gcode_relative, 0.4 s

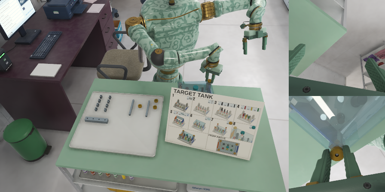R 455 97 113, 2 1 -100, -77 -64 -2, 23. L 427 378 232, 38 0 -92, 0 100 0, 110. Base. Camera 1312 -477 1056, -67 13 -73, 28 96 -8

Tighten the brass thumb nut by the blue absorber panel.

T1 G91 G1 X-0.3 Y-0.2 Z-0.1 A0.0 B0.0 C-46.2 S0.5
